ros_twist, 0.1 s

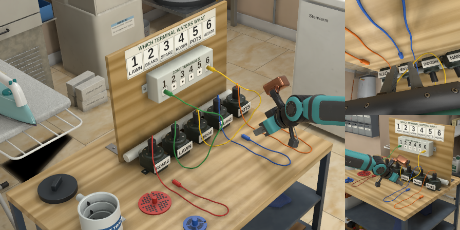R 533 -179 77, 69 -18 -71, 25 97 0, 24. Camera -120 1182 1144, 50 -67 -55, -82 -57 -5

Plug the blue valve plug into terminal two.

twist: {linear: {x: 0.087, y: -0.018, z: -0.042}, angular: {x: 0.00, y: 0.00, z: 0.00}}
gripper: {position: 0.024}
